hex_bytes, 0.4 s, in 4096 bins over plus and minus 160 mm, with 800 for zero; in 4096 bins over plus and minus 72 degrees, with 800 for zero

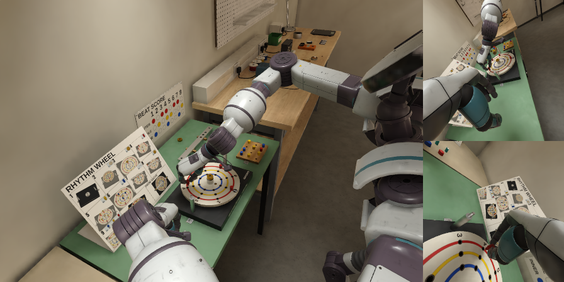R -129 817 837, -19 94 30, -94 -9 -32, 0, tips 21 44 153, 25 73 155, 8 55 79. L -146 708 482, -1 100 0, -5 0 -100, 42, tips 22 -27 153, 34 -89 154, 9 -89 154. Base. Camera 923, -2 60 80, 100 4 0

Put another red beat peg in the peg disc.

82781E856800800800FFF800800800800800800800800800800800800800800800A51800800800800800800800800800800800800
